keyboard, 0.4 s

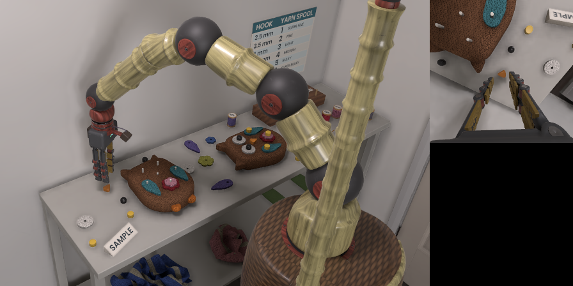R -274 1009 1193, 0 100 0, -33 0 -94, 39. Base. Camera 1085, 4 59 81, 100 -7 0

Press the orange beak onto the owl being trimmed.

> d1 f4
